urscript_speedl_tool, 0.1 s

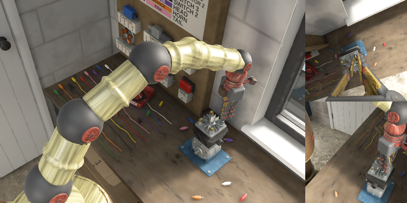R 305 1022 887, 0 100 1, 35 1 -94, 12. Base. Camera 1306, 1 73 68, 100 -2 0

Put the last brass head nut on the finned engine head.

speedl(in_tool([0.006, 0.001, 0.010, 0.00, 0.00, 0.00]), a=5)
rq_move(242)
set_base([0.000, 0.000, 0.00])
